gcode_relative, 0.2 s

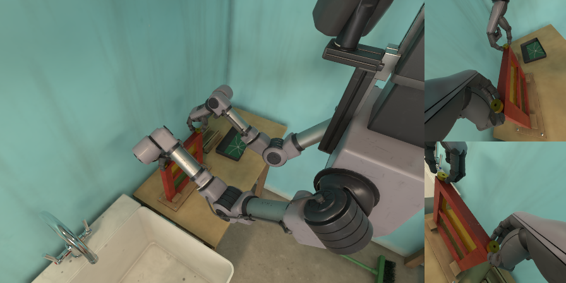R 625 -122 1068, 0 1 -100, 92 40 0, 25, tips 13 29 123, 22 69 126, 5 68 125, -11 40 64, -27 38 57. L 621 125 1068, 0 0 -100, -54 84 0, 30, tips 15 -24 125, 22 -69 125, 5 -69 125, -11 -40 66, -27 -37 59. Base. Camera 130 548 1828, 37 -60 -71, -84 -54 1

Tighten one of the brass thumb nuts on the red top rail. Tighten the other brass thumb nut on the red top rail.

T1 G91 G1 X0.0 Y0.0 Z0.0 A0.0 B0.0 C0.0 S21.4
T1 M100 (thumb) 0.3 1.3 1.1
T2 G91 G1 X0.0 Y-0.8 Z-0.4 A-0.1 B0.2 C18.2 S23.1
T2 M100 (thumb) 0.1 -5.2 0.2
T2 M100 (index) -0.2 4.2 -0.1
T2 M100 (middle) 0.0 5.0 0.0
